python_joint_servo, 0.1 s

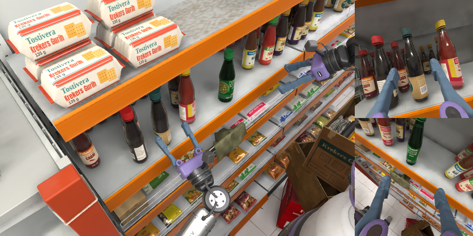R joints 133 59 -76 115 -78 85 -138, 419 -214 1426, 70 31 -64, 40 -92 0, 100. L joints 79 51 -65 134 -12 -71 -100, 519 178 1394, 91 -12 39, -13 -99 1, 73. Torso joints 315. Camera 137 440 1952, 55 -41 -73, -66 -75 -7
right.servo_j([2.315, 1.022, -1.329, 2.014, -1.365, 1.479, -2.417])
right.gripper.move(0.100)
left.servo_j([1.384, 0.882, -1.135, 2.340, -0.212, -1.237, -1.741])
left.gripper.move(0.073)
torso.move(0.315)

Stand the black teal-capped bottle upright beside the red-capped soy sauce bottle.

right.servo_j([2.316, 1.021, -1.329, 2.013, -1.365, 1.479, -2.417])
left.servo_j([1.507, 0.881, -1.074, 2.387, 0.139, -1.350, -1.851])
